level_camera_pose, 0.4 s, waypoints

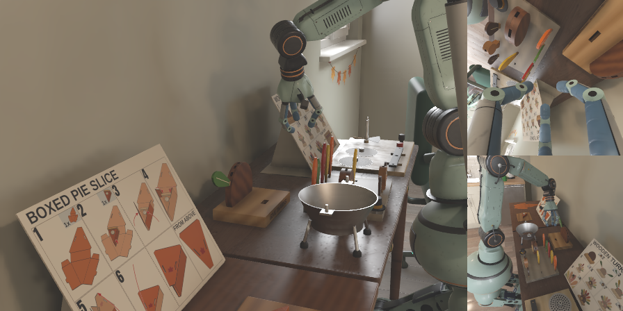R 169 317 1375, 16 91 38, -93 1 37, 44, tips 0 -30 146, 26 15 147, -26 15 146. Base. Camera 560, -1 28 96, 100 3 0
R542579594516591538407501537044t500500500i500500500m500500500 B500500500

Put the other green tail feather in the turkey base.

R554588599513593535407500536044
